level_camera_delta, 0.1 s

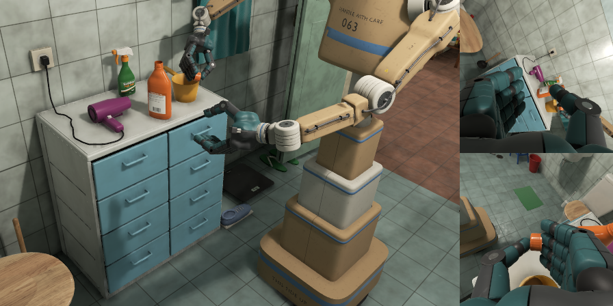R -90 793 1784, -2 67 -74, -95 -25 -21, 17, tips 0 -24 180, 43 19 184, 14 19 184, -14 19 184, -43 19 184. L -18 724 1226, -84 23 49, 5 -87 49, 54, tips 0 42 180, 43 -38 184, 14 -38 184, -14 -38 184, -43 -38 184. Camera 1792, 3 55 83, 100 -6 0

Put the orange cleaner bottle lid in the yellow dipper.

R474505553525491505485t500514495i500492497m500491497r500492497l500492497 L500500500500500500499t500500500i500500500m500500500r500499500l500500500
